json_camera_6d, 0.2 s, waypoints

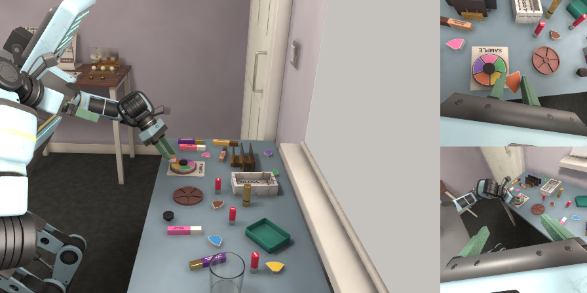R -353 -88 869, 40 20 90, 84 31 -44, 110. L -176 27 1240, 55 80 24, -23 42 -88, 31. Base. Camera 1450, 4 -90 -44
{"right": {"position": [-0.353, -0.088, 0.869], "rotation": [0.364, -0.930, 0.045, 0.842, 0.308, -0.442], "gripper": 0.110}, "left": {"position": [-0.176, 0.027, 1.240], "rotation": [0.803, -0.426, -0.416, -0.232, 0.421, -0.877], "gripper": 0.031}, "base": [0.000, 0.000, 0.000]}

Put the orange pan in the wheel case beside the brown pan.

{"right": {"position": [-0.353, -0.088, 0.869], "rotation": [0.364, -0.930, 0.044, 0.842, 0.308, -0.442], "gripper": 0.110}, "left": {"position": [-0.176, 0.027, 1.240], "rotation": [0.803, -0.426, -0.416, -0.231, 0.421, -0.877], "gripper": 0.028}, "base": [0.019, -0.034, 0.051]}
